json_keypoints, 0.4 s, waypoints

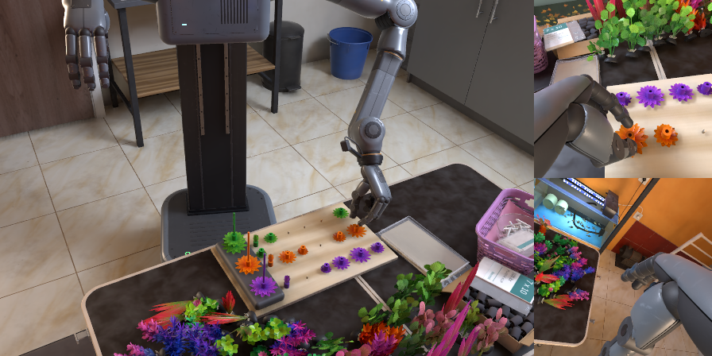R 500 -234 515, 0 0 -100, 100 0 0, 96, tips 17 -13 122, 29 106 123, 6 107 125, -18 107 121. L 457 331 55, 15 -43 -89, -81 -56 13, 5, tips 16 -31 124, 25 -62 125, 6 -43 75, -13 -40 67. Camera 1417 -81 929, -79 14 -60, 15 99 3
{"right": {"points": [500.3, -234.3, 634.6, 442.2, -234.3, 514.6, 558.2, -234.3, 514.6], "thumb": [16.9, -12.7, 121.9], "index": [29.1, 106.0, 123.5], "middle": [5.6, 107.0, 124.6], "ring": [-18.0, 106.8, 121.1]}, "left": {"points": [438.2, 383.6, 161.2, 446.6, 324.3, 56.4, 467.1, 338.6, 53.0], "thumb": [16.4, -30.9, 123.8], "index": [24.8, -61.7, 125.2], "middle": [5.6, -43.5, 74.9], "ring": [-13.1, -40.0, 66.7]}}

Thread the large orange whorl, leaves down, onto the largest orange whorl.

{"right": {"points": [500.5, -233.6, 634.3, 442.4, -233.7, 514.3, 558.4, -233.6, 514.2]}, "left": {"points": [443.8, 385.7, 139.6, 454.1, 327.5, 34.7, 471.7, 339.6, 31.9], "thumb": [17.4, -34.9, 123.8], "index": [24.8, -57.7, 125.2], "middle": [5.6, -43.6, 74.5], "ring": [-13.2, -40.0, 66.1]}}
